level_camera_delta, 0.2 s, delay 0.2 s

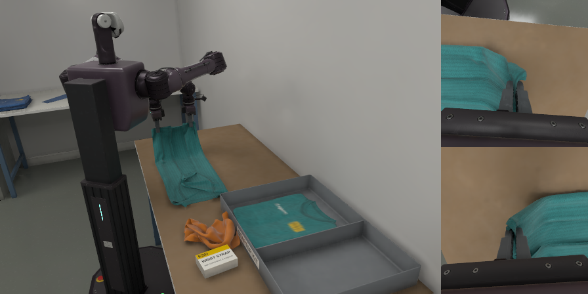R -203 681 1881, -1 100 4, 30 4 -95, 5. L -378 681 1816, -2 100 4, -30 -4 95, 4. Base. Camera 1645, -2 40 92, 100 5 0

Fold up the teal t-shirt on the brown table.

R501499496501500500495 L501498496501500500496 B434451501
